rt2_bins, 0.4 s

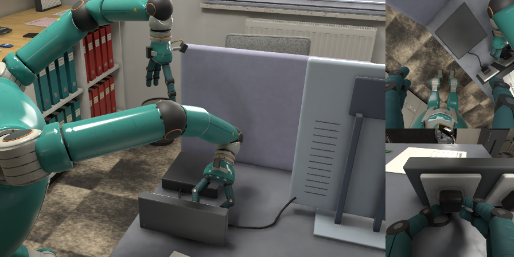R 515 -301 52, -61 -56 -55, -71 70 6, 30, tips 0 -22 144, 12 26 147, -12 23 146. L 498 -36 313, 0 0 -100, 0 -100 0, 126, tips 0 75 145, 12 -74 147, -12 -74 147. Camera 58 -1089 768, 41 79 -45, 89 -45 1

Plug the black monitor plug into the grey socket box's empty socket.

0 128 128 128 128 128 128 178 128 114 132 128 140 131 128 140 131 128 128 128 128 128 128 0 128 128 128 128 128 128 128 128 128
